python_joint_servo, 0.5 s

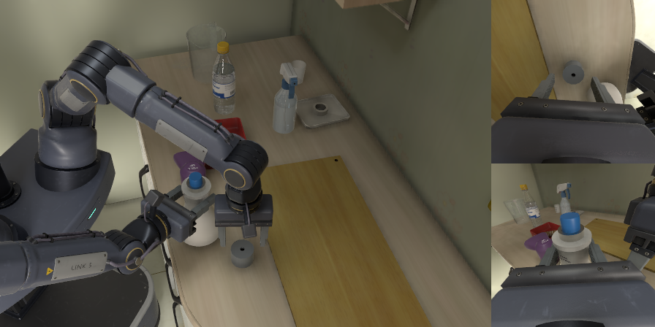R joints 15 49 35 114 -82 -30 13, 460 100 120, 25 96 -16, 97 -25 0, 53. L joints -40 60 -45 63 19 72 118, 580 54 74, 0 0 -100, -92 -39 0, 72. Torso joints 397. Base. Camera 801 -516 918, -25 66 -71, 93 37 2
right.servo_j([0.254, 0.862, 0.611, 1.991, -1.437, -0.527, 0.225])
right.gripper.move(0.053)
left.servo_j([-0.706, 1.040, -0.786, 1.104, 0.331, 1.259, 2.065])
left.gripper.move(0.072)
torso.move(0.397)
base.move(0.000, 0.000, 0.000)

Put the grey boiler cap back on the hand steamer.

right.servo_j([0.253, 0.860, 0.611, 1.991, -1.436, -0.525, 0.227])
right.gripper.move(0.044)
left.servo_j([-0.695, 1.074, -0.772, 1.167, 0.346, 1.156, 2.058])
left.gripper.move(0.066)
